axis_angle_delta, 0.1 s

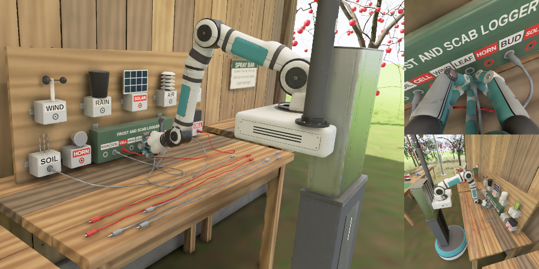R 725 43 57, 91 -8 -41, -42 -23 -88, 7, tips 0 -8 140, 11 -3 146, 9 10 143, -8 9 143, -9 -2 145. Base. Camera -370 1099 514, 58 -78 -25, -79 -60 6

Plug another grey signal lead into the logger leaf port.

position: 0.5 0.0 0.0; gripper: 1.6; thumb: 0.0 1.7 -1.3; index: -3.7 1.1 -3.5; middle: -2.0 -2.6 -2.7; ring: 2.0 -2.6 -2.7; little: 3.6 1.1 -3.5
base: 0.0 0.0 0.0
